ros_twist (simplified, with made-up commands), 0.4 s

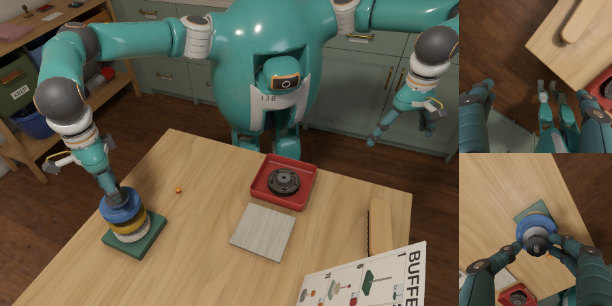R 452 -495 187, 0 0 -100, -93 -38 0, 42, tips 0 -30 146, 12 29 147, -12 29 147. L 445 198 150, 0 0 -100, 0 -100 0, 126, tips 0 75 145, 12 -74 147, -12 -74 147. Base. Camera 919 -295 690, -70 10 -71, 21 97 -8

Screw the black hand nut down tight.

right_twist: {linear: {x: -0.004, y: 0.000, z: 0.000}, angular: {x: -0.01, y: -0.01, z: 2.12}}
right_gripper: {position: 0.042}
right_thumb: {thumb_x: 0.000, thumb_y: 0.000, thumb_z: 0.000}
right_index: {index_x: 0.000, index_y: 0.000, index_z: 0.000}
right_middle: {middle_x: 0.000, middle_y: 0.000, middle_z: 0.000}
left_twist: {linear: {x: 0.000, y: 0.000, z: 0.000}, angular: {x: 0.00, y: 0.00, z: 0.00}}
left_gripper: {position: 0.126}
left_thumb: {thumb_x: 0.000, thumb_y: 0.000, thumb_z: 0.000}
left_index: {index_x: 0.000, index_y: 0.000, index_z: 0.000}
left_middle: {middle_x: 0.000, middle_y: 0.000, middle_z: 0.000}
cmd_vel: {linear: {x: 0.000, y: 0.000}, angular: {z: 0.000}}
